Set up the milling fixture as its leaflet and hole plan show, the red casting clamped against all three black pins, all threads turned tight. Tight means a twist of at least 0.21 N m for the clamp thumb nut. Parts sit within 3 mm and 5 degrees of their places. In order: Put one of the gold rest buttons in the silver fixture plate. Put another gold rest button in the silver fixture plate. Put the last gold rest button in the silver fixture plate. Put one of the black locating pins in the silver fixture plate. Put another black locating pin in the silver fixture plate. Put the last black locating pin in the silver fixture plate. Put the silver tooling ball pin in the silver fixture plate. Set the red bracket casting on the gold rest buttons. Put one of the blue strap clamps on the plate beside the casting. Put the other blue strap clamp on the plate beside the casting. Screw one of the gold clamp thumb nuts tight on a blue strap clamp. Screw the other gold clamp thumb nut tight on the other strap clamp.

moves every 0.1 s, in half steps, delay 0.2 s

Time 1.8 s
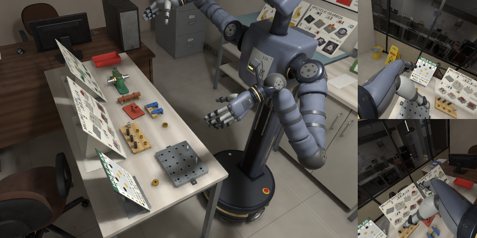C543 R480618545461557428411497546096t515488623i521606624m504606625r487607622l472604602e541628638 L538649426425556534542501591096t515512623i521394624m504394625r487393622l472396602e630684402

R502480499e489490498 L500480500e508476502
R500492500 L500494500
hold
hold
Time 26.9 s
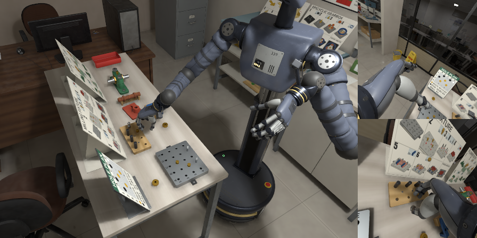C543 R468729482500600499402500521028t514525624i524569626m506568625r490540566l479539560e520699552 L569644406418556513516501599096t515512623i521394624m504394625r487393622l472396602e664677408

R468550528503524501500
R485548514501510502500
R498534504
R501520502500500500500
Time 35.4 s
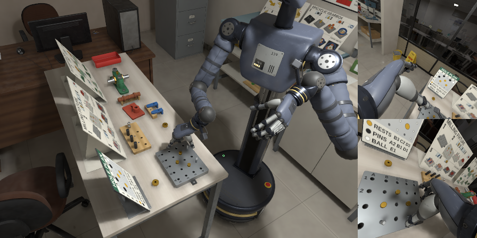C543 R512732453499600504400499500070t515489623i516604624m506543578r490540566l478539559e535704530 L569644406418556513516501599096t515512623i521394624m504394625r487393622l472396602e664677408

R490496504496504500500t500512501i499488501
R481492507488512500500t500516501i499488501
R464488511479520501500i500491499e491500520
R450484515473528503500t500511500i500491500
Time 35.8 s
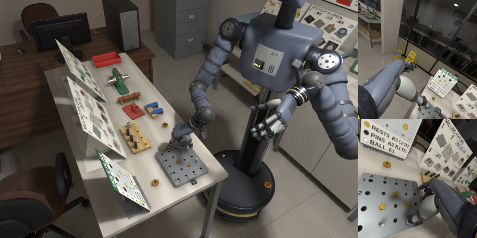C543 R511731454499600501400499503058t515496625i515595626m506544574r490540566l478539559e535705530 L569644406418556513516501599096t515512623i521394624m504394625r487393622l472396602e664677408

R441482519470534505500t500513500i500489500
R435480520468536509500t500514500i500488500
R432480520465538513500t500511500i500490500
R434482519465540515500t500509500i500489500
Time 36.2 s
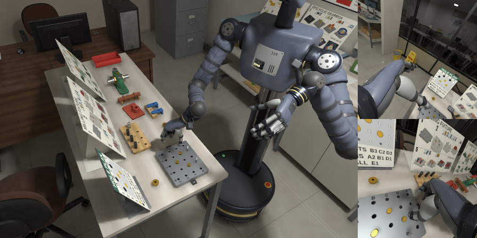C543 R499728456495598481403499525036t515512625i515582626m506544574r490540566l478539559e534705535 L569644406418556513516501599096t515512623i521394624m504394625r487393622l472396602e664677408

R434486519466540517500t500507500i500494500
R434490519467538519500t500502500i500494500e501504513
R435492518469538522500t500499500e500502507
R437496517472540523500t501504499i501492499m500500499r500500499l501500499
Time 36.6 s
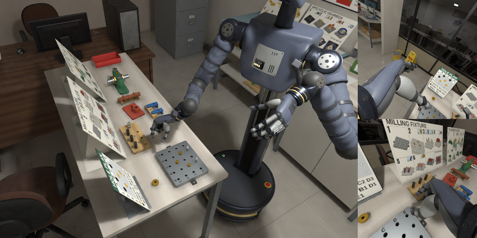C543 R483724459475588460415500552019t515523625i515571626m506544574r490540566l478539559e535707539 L569644406418556513516501599096t515512623i521394624m504394625r487393622l472396602e664677408

R439500515474538526500t500502500i500499500m500500499r500501500l501500500
R439506513477536527500i500501500m500500501r500500501
R444518512478534526500m500500501r500500501
R452528510483530522500
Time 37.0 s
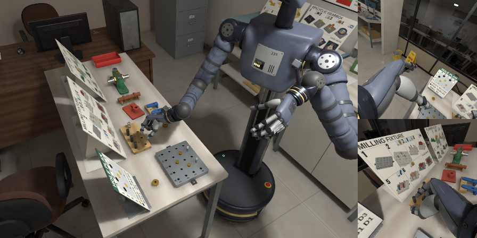C543 R468723462448572454433499575015t515525624i515567626m506544574r490540566l479539559e536707540 L569644406418556513516501599096t515512623i521394624m504394625r487393622l472396602e664677408

R468536506489520516500
R483538504495512510500
R495530503498506504500
R498516501
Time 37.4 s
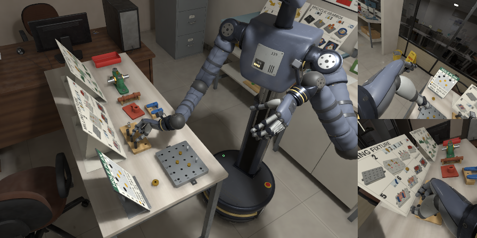C543 R458729464430559459449500586017t515524625i515569626m506544575r490540566l479539559e537707535 L569644406418556513516501599096t515512623i521394624m504394625r487393622l472396602e664677408

R501508502
hold
R500500500
hold
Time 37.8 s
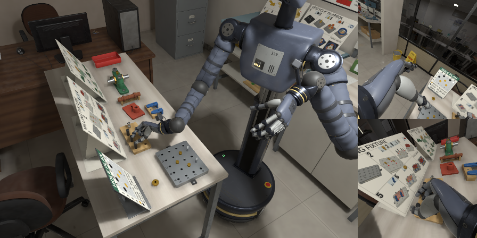C543 R458732464429558459450500587017t515524625i515569626m506544575r490540566l479539559e538707534 L569644406418556513516501599096t515512623i521394624m504394625r487393622l472396602e664677408

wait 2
R500516500e495498503
R500532500
R500536500
R502528499
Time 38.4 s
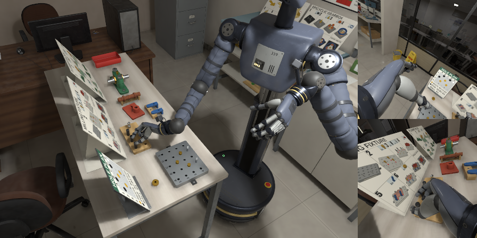C543 R458734464429558459450500587017t515524625i515569626m506544575r490540566l479539559e537707534 L569644406418556513516501599096t515512623i521394624m504394625r487393622l472396602e664677408

R502516499
hold
R500500500
hold
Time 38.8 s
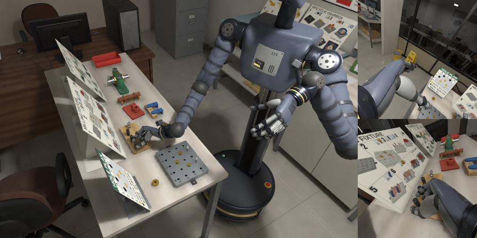C543 R458740464429558459450500587017t515524625i515569626m506544575r490540566l479539559e538707534 L569644406418556513516501599096t515512623i521394624m504394625r487393622l472396602e664677408

Rt500505500i500495500
Rt500506500i500494500
Rt500506500i500494500
Rt500505500i500494500
Rt500505500i500494500
Rt500505500i501493500
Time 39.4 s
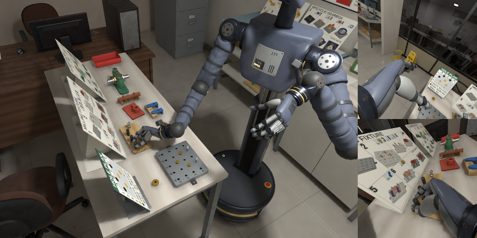C543 R458740464429558459450500587009t515530625i515563626m506544575r490540566l479539559e538707534 L569644406418556513516501599096t515512623i521394624m504394625r487393622l472396602e664677408

Rt500502499i500496499
Rt500506498i501493497m500500498r500500499l500500499
Rt501511496i502489495m500500497r500500497l500500497
Rt501513496i502489496m500500497
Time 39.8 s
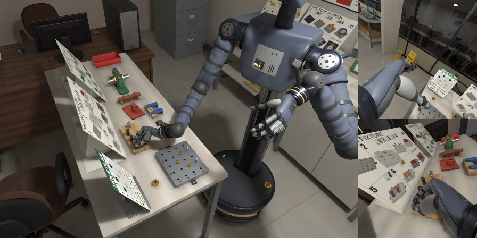C543 R458739464429558459450500587004t515532625i516559627m506544575r490540566l479539559e538707534 L569644406418556513516501599096t515512623i521394624m504394625r487393622l472396602e664677408

Rm500500497r500500497l501500497
Rm500500497r500500497l501501498
Ri502489496m500500497r500500497l501501498
Rt502511497i502488496m500500497r500500497l500500498
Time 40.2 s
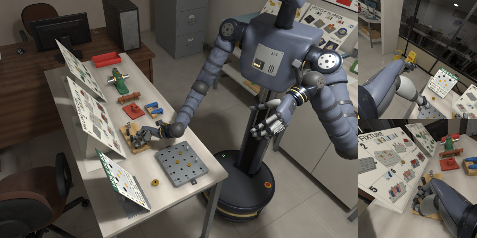C543 R458740464429558459450500587003t515533624i516559625m506544571r490540563l479539557e538707534 L569644406418556513516501599096t515512623i521394624m504394625r487393622l472396602e664677408

hold
R501498502m500500497r500501497l500500498
R501488502
R500478500m500500497l500501498
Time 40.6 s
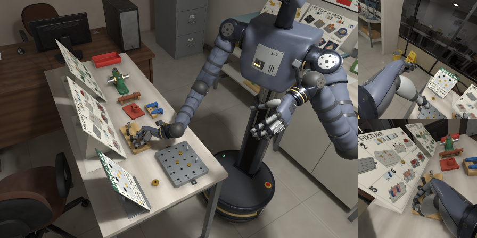C543 R458740464429558459450500587003t515533624i516559625m506544568r490540560l479540554e538707534 L569644406418556513516501599096t515512623i521394624m504394625r487393622l472396602e664677408

R500474500i501489496m500500497r499501498
R502472499500498500500
R515468490500488500500
R532464475500476500500m500501499r500502499l500501499
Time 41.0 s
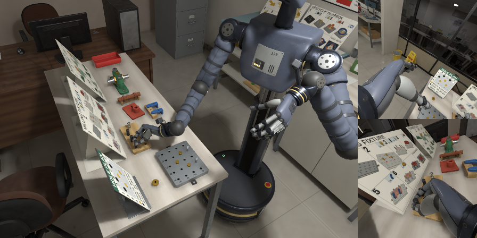C543 R458736464429558459450500587003t515533624i516558625m506544564r490541557l479541552e538707534 L569644406418556513516501599096t515512623i521394624m504394625r487393622l472396602e664677408

R549470462500462500500
R563480453498452501500e500508545
R570486446499448503500e494506546
R572490442500444500500e493502540
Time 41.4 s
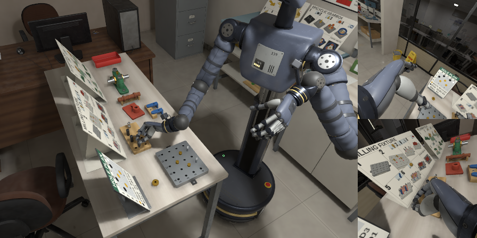C543 R465729459438558448436500577003t515533624i516558625m507545563r490543556l478541551e538709539 L569644406418556513517501599096t515512623i521394624m504394625r487393622l472396602e664677408

R571496440500442500500e489500535
R571498440500442500500e483494530
R569502441500444500500e479490523
R568504443500446500500e475488513
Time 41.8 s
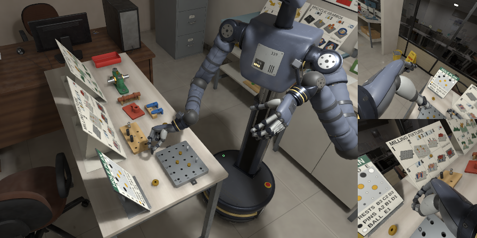C543 R481727446463558427411500545004t515533624i516558625m507545563r490543556l478542551e537709548 L569644406418556513516501599096t515512623i521394624m504394625r487393622l472396602e664677408

R559508448500450500500e474486507
R551512453499456498500e475486502
R540518465499466498500e480488498
R527520476500476500500e488492496
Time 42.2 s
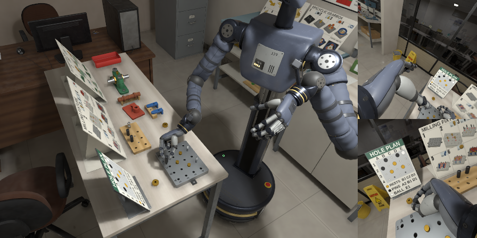C543 R498728433495558419400499506004t515533624i516558625m507545563r490543556l478542551e532707550 L569644406418556513516501599096t515512623i521394624m504394625r487393622l472396602e664677408

R513518487500488500500e495496496
R502514496
hold
hold
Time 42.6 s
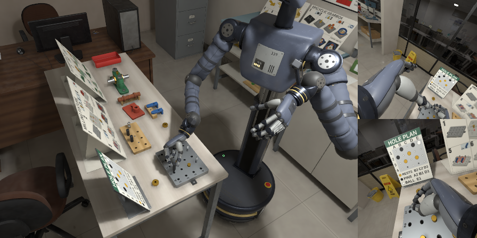C543 R505732427510558419401500487004t515533624i516558625m507545563r490543556l478542551e530705550 L569644406418556513516501599096t515512623i521394624m504394625r487393622l472396602e664677408

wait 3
R500500500
R501504502
R503506501
R501508502
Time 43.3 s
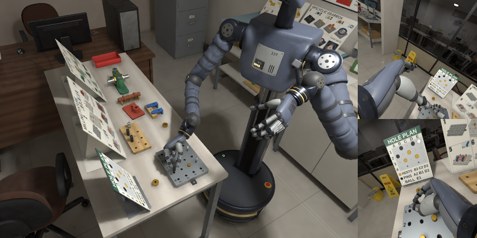C543 R505733427510558419401500487004t515533624i516558625m507545563r490543556l478542551e530706550 L569644406418556513516501599096t515512623i521394624m504394625r487393622l472396602e664677408

R500510500
R500510500
hold
hold
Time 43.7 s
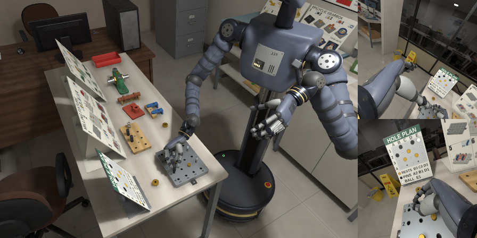C543 R505735427510558419401500487004t515533624i516558625m507545563r490543556l478542551e531706550 L569644406418556513516501599096t515512623i521394624m504394625r487393622l472396602e664677408

hold
R500508500
R500516500
hold
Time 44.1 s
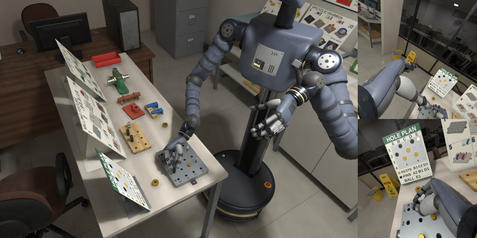C543 R505736427510558419401500487004t515533624i516558625m507545563r490543556l478542551e531706549 L569644406418556513516501599096t515512623i521394624m504394625r487393622l472396602e664677408

R501502502
R501500502
Rt503512497i502489497
Rt502509498i501492498
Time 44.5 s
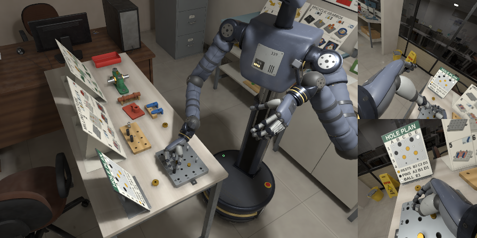C543 R505738427510558419401500487004t515533624i516559625m507545563r490543556l478542551e532707549 L569644406418556513516501599096t515512623i521394624m504394625r487393622l472396602e664677408

R500498500t500503499i500497499
Rt500499500i500500499
R500496500t500497500i500502500
R500494500t500497500i500503500
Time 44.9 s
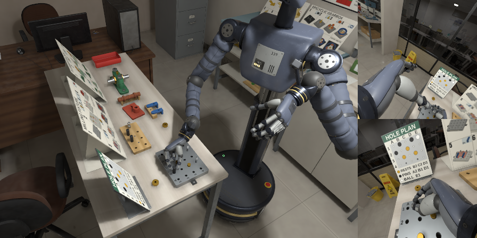C543 R505738427510558419401500487004t515533624i516560626m507545563r490543556l478542551e532707549 L569644406418556513516501599096t515512623i521394624m504394625r487393622l472396602e664677408

R500484500t500496500i499504500
R498474501t500494500i499507500m500499505r500498504l500499504
R500472500m500499504r500499503l500499503
R501478502i500504500m500499507r500498507l501498505
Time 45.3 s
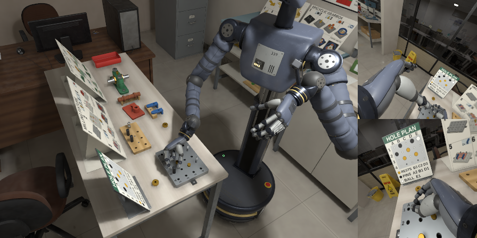C543 R505735427510558419401500487010t515529624i515563626m507545563r490543556l478542551e532707549 L569644406418556513516501599096t515512623i521394624m504394625r487393622l472396602e664677408

R501486502r500500504l500500503e489494502
Rm500501504r500500504l500500503
Rm500500502r500500502l500500503
Rm500500502r500500502l500500502
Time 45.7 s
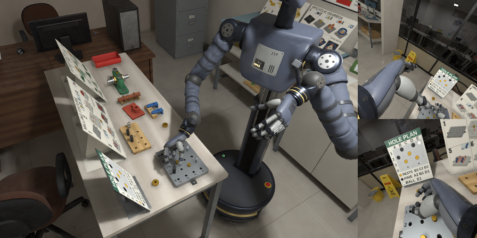C543 R505731427510558419401500488016t515525624i515569626m507544570r490541563l478540556e530705550 L569644406418556513516501599096t515512623i521394624m504394625r487393622l472396602e664677408

R500498500m499500502
R493494507500504500500m499500502r500499501l501500501
R482486516500512500500m500500502r500499501
R468480532500522500500r500499501
R455478548500532500500l500499501
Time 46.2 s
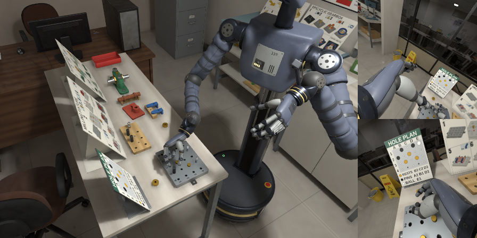C543 R504731428509558419401500489016t515525624i515569626m506544573r490541565l478540559e529705550 L569644406418556513516501599096t515512623i521394624m504394625r487393622l472396602e664677408

R442476558500540500500e511508514
R436476563500546500500e510506508
R429478567500550500500e511506502
R428482570500550500500e511506495
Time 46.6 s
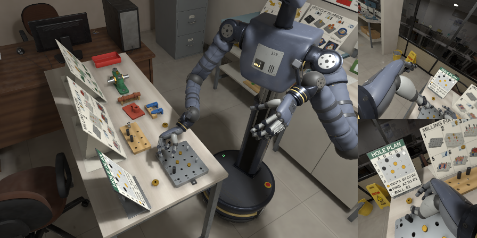C543 R494726437491558419401500511016t515525624i515569626m507544574r490540566l479539560e532707553 L569644406418556513516501599096t515512623i521394624m504394625r487393622l472396602e664677408

R428486570500550500500e510506489
R427488568500552500500e505504482
R426496566500552500500e501500476
R426502566502552499500e499498472
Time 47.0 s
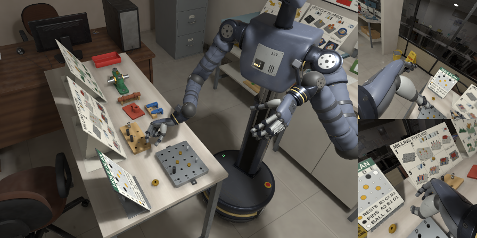C543 R477722453462558428411500546016t515525624i515569626m507544574r490540566l478539560e534708553 L569644406418556513516501599096t515512623i521394624m504394625r487393622l472396602e664677408

R429516564502548499500e498496471
R435528558500544500500e498494471
R450544544501534502500e500496474
R468556528501524502500e502500480
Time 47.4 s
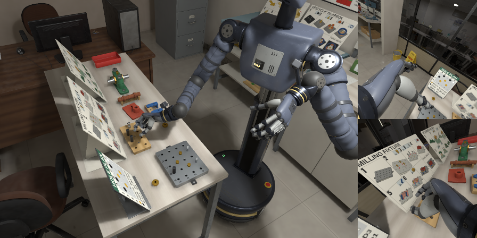C543 R460723468439559447434501576016t515525624i515569626m507544574r490540566l478539560e534708548 L569644406418556513516501599096t515512623i521394624m504394625r487393622l472396602e664677408

R485556514500512500500
R496548505
R501532502
R501518502
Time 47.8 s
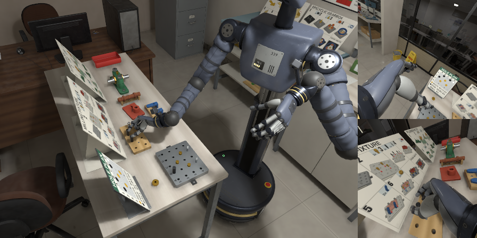C543 R452734475430558459450500586016t515525624i515569626m507544574r490540566l478539560e534708544 L569644406418556513516501599096t515512623i521394624m504394625r487393622l472396602e664677408

hold
R500502500
hold
hold
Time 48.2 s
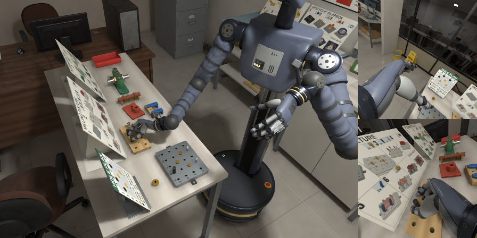C543 R452738475430558459450500587016t515525624i515569626m507544574r490540566l478539560e535708544 L569644406418556513516501599096t515512623i521394624m504394625r487393622l472396602e664677408

hold
R502502499t500505500i500494500
R502506499
Rt500505500i500494500
R500502500t500505500i500494500
Rt500504500i501494500
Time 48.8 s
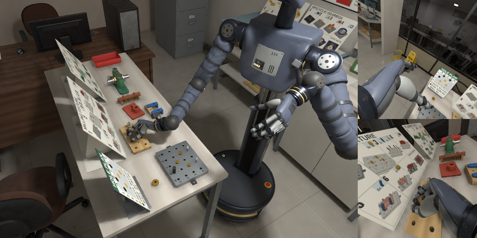C543 R452739475430558459450500586010t515529624i515564626m507544574r490540566l478539560e535708543 L569644406418556513516501599096t515512623i521394624m504394625r487393622l472396602e664677408

Rt500504500i501493500
R500500500t500501499i500497499
Rt501506498i501493497m500500499r500500499l500500499
Rt501511497i502490496m500500497r500500497l501500497
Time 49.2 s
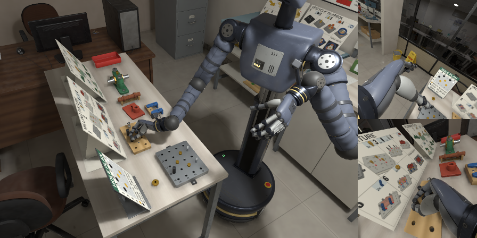C543 R452739475430558459450500586005t515532625i516559627m507544574r490540566l478539560e535708543 L569644406418556513516501599096t515512623i521394624m504394625r487393622l472396602e664677408

Rt501513496i502489496
Rm500500497r500500497l501501497
Rm500500497r500500497l501500497
Rt501511497m500500497l501500498
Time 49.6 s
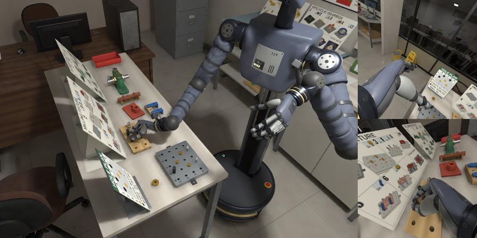C543 R452739475430558459450500586003t515533624i516558625m507544571r490540563l479539557e535708543 L569644406418556513516501599096t515512623i521394624m504394625r487393622l472396602e664677408

Rm500500497r500500497l500500498
R500498500
R500488500m500500497r500501497l500500498
R500478500
R501474502m500500497l500501498
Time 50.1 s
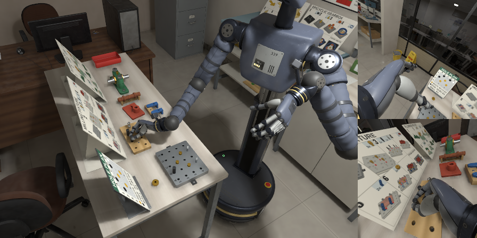C543 R452739475430558459450500586003t515533624i516558625m507544568r490540559l479540554e535708543 L569644406418556513516501599096t515512623i521394624m504394625r487393622l472396602e664677408

R504474500
R517470489500490500500t502512497m500501498r499501499
R534466476500478500500
R555470463500466500500m500501499l500501499e504504536
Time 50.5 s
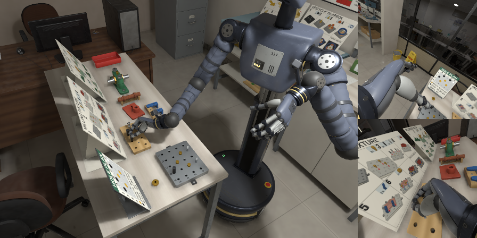C543 R452734475430558459450500586004t515533624i516558625m507544564r491541557l479540552e535708544 L569644406418556513516501599096t515512623i521394624m504394625r487393622l472396602e664677408

R570478450500456500500r500501499e504504543
R579488445500448500500e505504544
R584494442500444500500e501502542
R583498440498446501500e497498535
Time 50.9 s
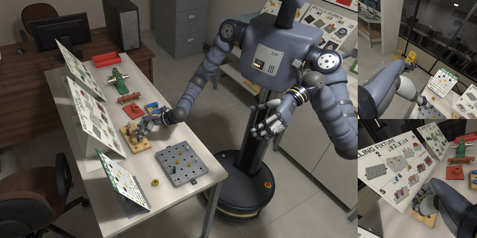C543 R464728467442559444431500572004t515533624i516559625m507545563r490542557l478541551e535709551 L569644406418556513517501599096t515512623i521394624m504394625r487393622l472396602e664677408

R579502442498448501500e492494529
R571508448500452500500e490492521
R561512454500458500500e488492515
R546516464500468500500
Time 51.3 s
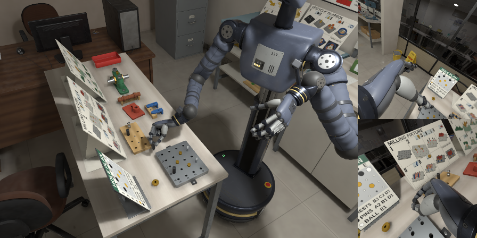C543 R483728453468558425408500539004t515533624i516559625m507545563r490542556l478541551e535709558 L569644406418556513516501599096t515512623i521394624m504394625r487393622l472396602e664677408

R530518476499478498500
R516518488499488498500
R505514497
R501506502500498500500
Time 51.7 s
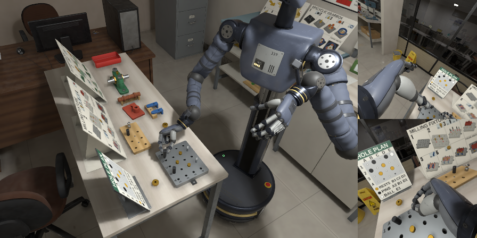C543 R494731445488558420401500515004t515533624i516559625m507545563r490542556l478541551e534708560 L569644406418556513516501599096t515512623i521394624m504394625r487393622l472396602e664677408

hold
R500500500
hold
hold
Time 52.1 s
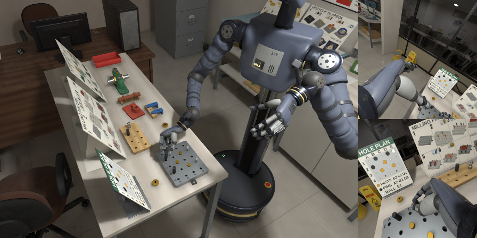C543 R495733445490558420401500513004t515533624i516559625m507545563r490542556l478541551e534708560 L569644406418556513516501599096t515512623i521394624m504394625r487393622l472396602e664677408

hold
R500500500
R500504500
R499508503
R501510502
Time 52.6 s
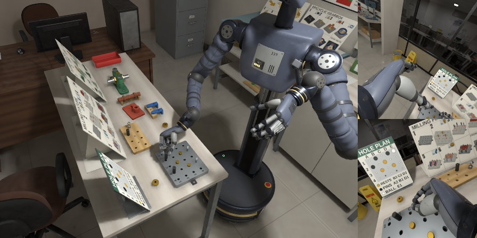C543 R495733444490558419401500513004t515533624i516559625m507545563r490542556l478541551e534708560 L569644406418556513516501599096t515512623i521394624m504394625r487393622l472396602e664677408

R500510500
R500506500
hold
hold
